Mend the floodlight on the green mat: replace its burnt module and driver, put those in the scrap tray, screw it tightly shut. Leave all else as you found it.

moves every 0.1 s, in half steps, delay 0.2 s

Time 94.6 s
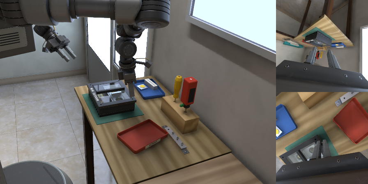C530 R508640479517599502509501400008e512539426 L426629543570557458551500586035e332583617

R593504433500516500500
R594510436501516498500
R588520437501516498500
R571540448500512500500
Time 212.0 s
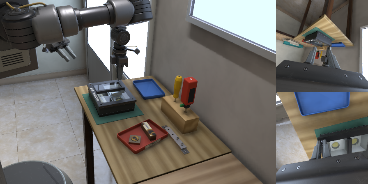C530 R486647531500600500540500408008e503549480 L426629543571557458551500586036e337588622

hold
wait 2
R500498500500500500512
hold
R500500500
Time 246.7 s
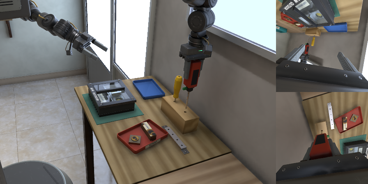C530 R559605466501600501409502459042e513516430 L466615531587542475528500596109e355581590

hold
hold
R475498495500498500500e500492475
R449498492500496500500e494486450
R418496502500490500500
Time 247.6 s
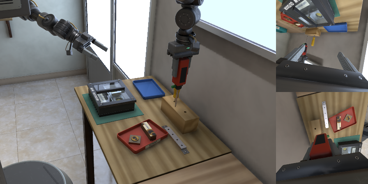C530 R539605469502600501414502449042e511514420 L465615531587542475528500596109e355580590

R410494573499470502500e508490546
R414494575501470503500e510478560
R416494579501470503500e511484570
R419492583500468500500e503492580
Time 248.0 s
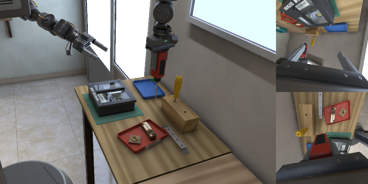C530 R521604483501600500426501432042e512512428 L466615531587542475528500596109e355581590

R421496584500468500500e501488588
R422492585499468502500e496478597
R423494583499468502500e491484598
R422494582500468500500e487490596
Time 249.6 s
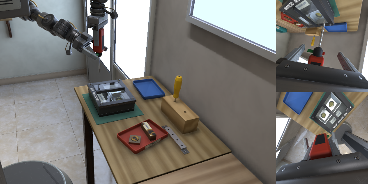C530 R460602528500600500473500404042e499506488 L465615531587542475528500596109e355581590

R494498483
hold
R498498495
hold
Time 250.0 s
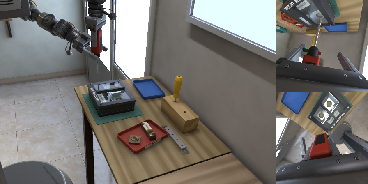C530 R459602524500600500473500404042e499507487 L465615531587542475528500596109e355581590

hold
R514498512 L502508497500506500460
R531498522 L503520495502514501460
R561500509 L504532493502524501460
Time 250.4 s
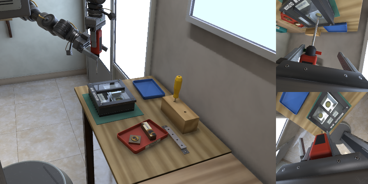C530 R460602525500600500473500404042e500506487 L466615531587542473529500596109e355581590

R587500485500498500500 L504540493501532503460
R596500456500496500500 L506544490503536504460
R588500433501492498500e536490412 L505546487503536504460
R576502419501490498500e534490407 L502546488503536504460e545478502
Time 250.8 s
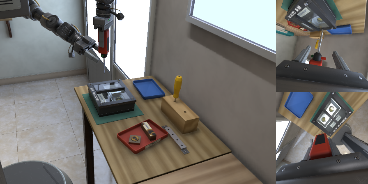C530 R473602525500600500474499404042e505506477 L466622530581543460545499589059e360577592

R569500415500488500500e531492400 L500546491503536504470
R566498416500488500500e524494401 L501542494501536503500
R566504416500488500500e519500398 L500550491501532503500
R563504421500490500500e512500406 L506552490501526503500
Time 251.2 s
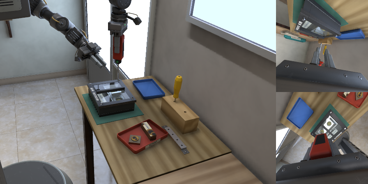C530 R489602508500600500481500402042e511504456 L467631528567546441566499575006e369572591

R555500430500490500500e507498419 L510552487502518501500
R542500446498492499500e504498440 L508546486502510501500
R526500462e501500462 L505538487
R513498482498498499500e500500484 L503528495
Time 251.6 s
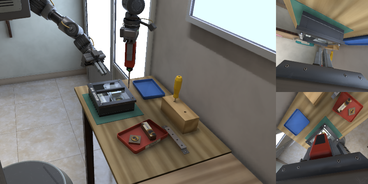C530 R501603493500600500488500401042e513504440 L469642525556547431578500563006e378573583

Re500500491 L502520501
R499498502 L501514503
L498516499
hold
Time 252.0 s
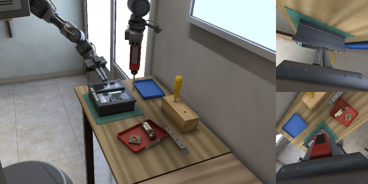C530 R504603489500600499490499401042e513505437 L469647524555547431578500562006e380575580

hold
hold
hold
hold
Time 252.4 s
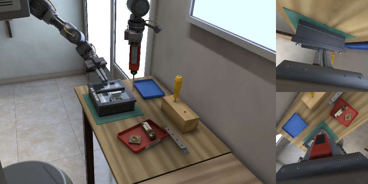C530 R504603489500600499490499401042e513505437 L470647524556546431578499562006e380576579

hold
R502498501
hold
R503500502
hold
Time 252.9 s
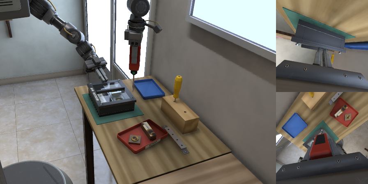C530 R504603489500600499490499401042e513505437 L470647524556545430578499562006e380576579

hold
hold
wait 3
R499516502
R499532502
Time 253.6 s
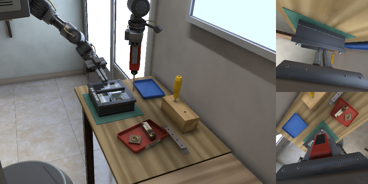C530 R504603489500600499490499401042e513505437 L470647524556545430578499562006e380576579

R500538500
R502530501502500501500
R502524501
R500518500
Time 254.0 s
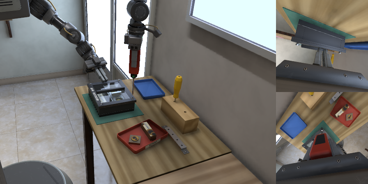C530 R504609489500600499490499401042e513509438 L470647524556545430578499562006e380576579

R500514500
hold
hold
hold
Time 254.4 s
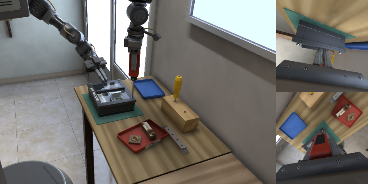C530 R504610490501600500490500401042e513510439 L469647524556546431578499562006e380576579

hold
hold
R500510500
R502512501e498500503
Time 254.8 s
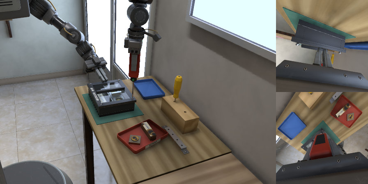C530 R504611489500600499490499401042e513510439 L470647524556545431578499562006e380576579

R502514501e499502502
hold
hold
hold
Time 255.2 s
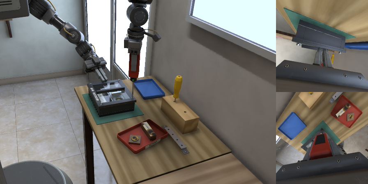C530 R503611489500600499490499401042e513510440 L469647524556545430578499562006e380575578

R502514501
hold
hold
hold
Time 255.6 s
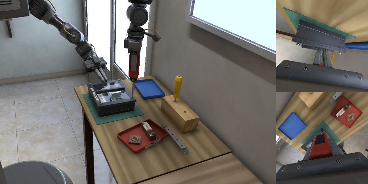C530 R503611489500600499490499401042e513510439 L469647524556545430578499562006e380575578

R502514501
hold
hold
hold
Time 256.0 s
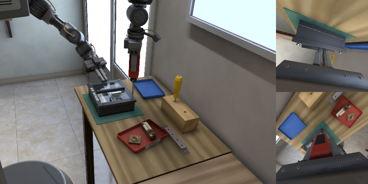C530 R503612489500600499490499401042e513510439 L469647524556545430578499562006e380575578

hold
hold
R501514503
hold
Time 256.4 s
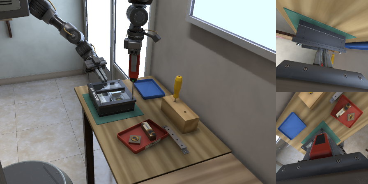C530 R503612489500600499490499401042e513510439 L469647524556545430578499562006e380575579

hold
hold
hold
hold
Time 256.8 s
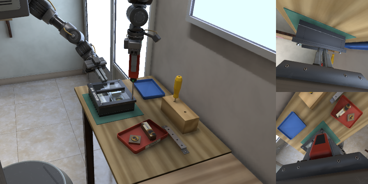C530 R504612489500600499492499400042e513510440 L469647524556545430578499562006e380575579

R502496501502490501500
R502478501502478501500
R503460502501482503500
R500456500
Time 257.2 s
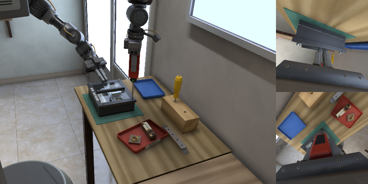C530 R503611489500600499496499400042e513509439 L470647524556545430578499562006e380575579

R500468500500508500500
R500484500500516500500
R503494499500516500500
R503496499500512500500
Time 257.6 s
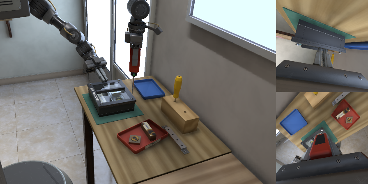C530 R503604489500600500496500400042e513505437 L469647524556545430578499562006e380575579

hold
hold
hold
hold
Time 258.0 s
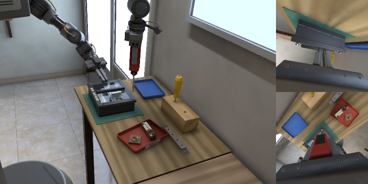C530 R504604489500600500490500400042e513505437 L470647524556545430578499562006e380575579

hold
hold
hold
R501516503500502500500
R501532503498502499500
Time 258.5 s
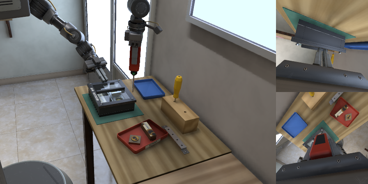C530 R504604489500600500490500400042e513505437 L470647524556545430578499562006e380575579

R502534501
R502528501
R502522501
R500518500
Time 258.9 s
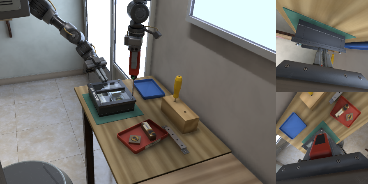C530 R504610489500600499490499401042e513509439 L470647524556545430578499562006e380575579

R502510501
R502504501
hold
hold
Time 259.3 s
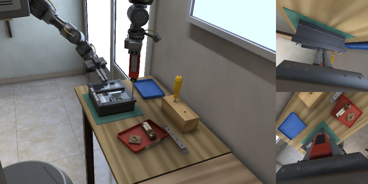C530 R504612489500600499490499401042e513511439 L470647524556545430578499562006e380575579

R502506501
R502508501
hold
R502510501
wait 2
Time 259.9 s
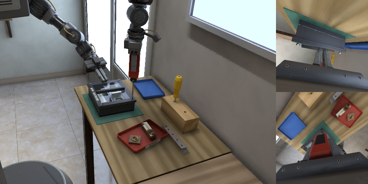C530 R504612489500600499490499401042e513511439 L469647524556545430578499562006e380575579

hold
Re499500502
hold
R504512500
hold
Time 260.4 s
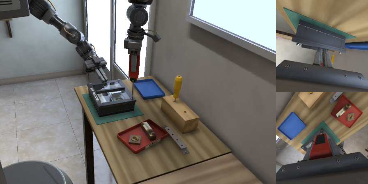C530 R503612489500600499490499400042e513510440 L469647524556545430578499562006e380575579

hold
hold
hold
hold
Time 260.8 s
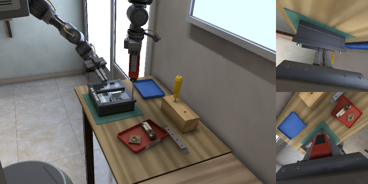C530 R504612489500600499492499400042e513510440 L469647524556545430578499562006e380575579

hold
R502514501
hold
hold
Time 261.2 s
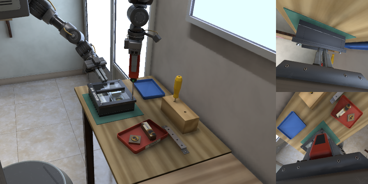C530 R504612489500600499491499400042e513510440 L469647524556546430578499562006e380575579

hold
hold
R504496500502490501500
R504478500502480501500
R503460502500482500500
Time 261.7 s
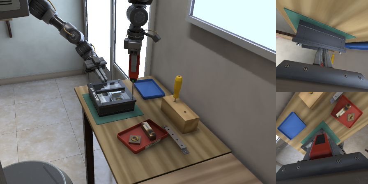C530 R503612489500600499491499400042e513510439 L469647524556545430578499562006e380575579

R499456502500494500500
R497468501500506500500
R500484500500514500500
R503494499500516500500
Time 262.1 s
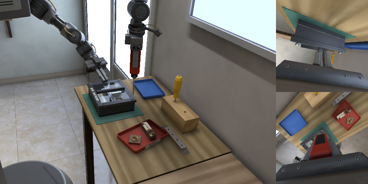C530 R504605489500600500500500400042e513506437 L470647524556545430578499562006e380575579

R503498499499514502500
R503498499
hold
hold
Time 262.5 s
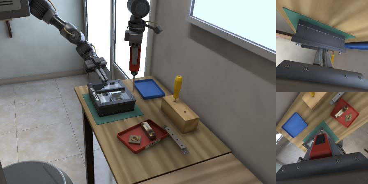C530 R504604489500600500490499401042e513505437 L470647524556545430578499562006e380575579

hold
hold
hold
hold
hold
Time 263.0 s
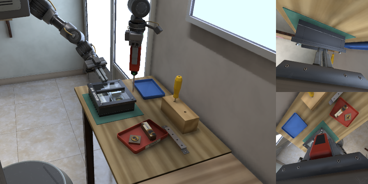C530 R504604489500600499490499401042e513505437 L470647524556545430578499562006e380575579

R501516503
R501532503501500498500
R501536503e500516512
R502528501
R502522501
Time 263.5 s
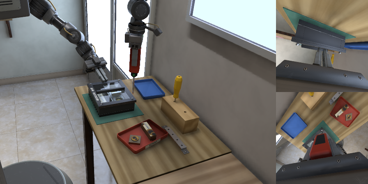C530 R504609489500600500490500401042e513508438 L470647524556545430578499562006e380575579

R500518500
hold
R500508500
hold
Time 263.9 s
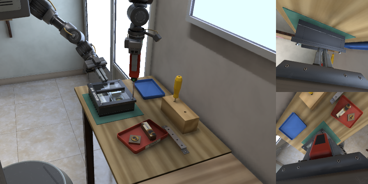C530 R504611490501600500490500401042e513510439 L470647524556545431578499562006e380575579

hold
hold
hold
R501492498499488502500
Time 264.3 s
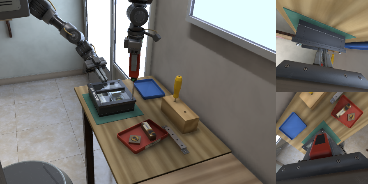C530 R504611490500600500490500401042e513510439 L470647524556545430578499562006e380575579

R501474498497478501500
R503464499500482500500
R502466501
R500478500500506500500
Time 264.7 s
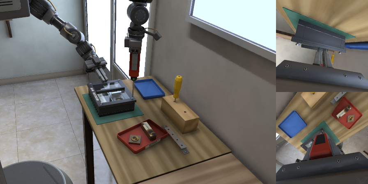C530 R504608489500600499499499400042e513507438 L470647524556545430578499562006e380575579

R500486500500514500500
R503494499500516500500
R503496499500514500500
hold
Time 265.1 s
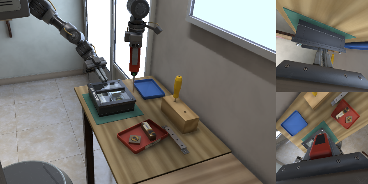C530 R504604489500600500493500400042e513505437 L470647524556545430578499562006e380575579

hold
hold
hold
hold
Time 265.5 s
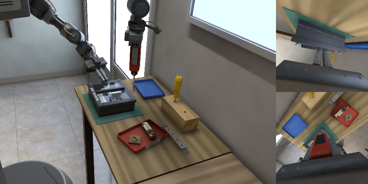C530 R504604489501600500490500401042e513505437 L470647524556545430578499562006e380575579

hold
R482500511
R462500522
R438498536e497496554
R422496545499500502500e495498570
R412496549e491500582
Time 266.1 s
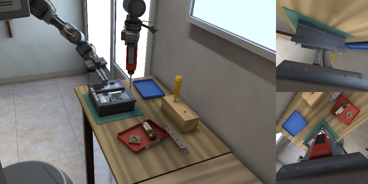C530 R497604493501600500490500401042e513505442 L470647524556545430578499562006e380576579

R410498550e487500589
R411500548
R410498550
R411500548
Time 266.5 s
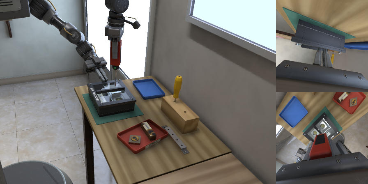C530 R477603504500600500490500401042e510505460 L470647524556545430578499562006e380575579

R412498549
R420498544
R430500539e460502579
R447498530e466496561
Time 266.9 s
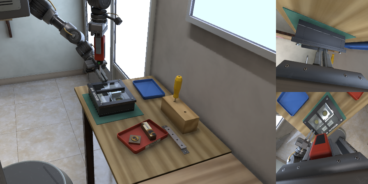C530 R459603513500600499490499401042e504507479 L470647524556545430578499562006e380575579

R466498520
R482498511
hold
hold
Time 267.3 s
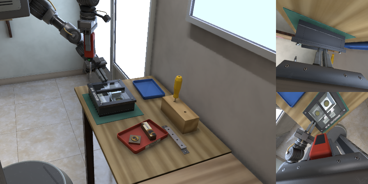C530 R453603517500600499490499401042e499507488 L470647524556545430578499562006e380575579

hold
hold
hold
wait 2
R500518500
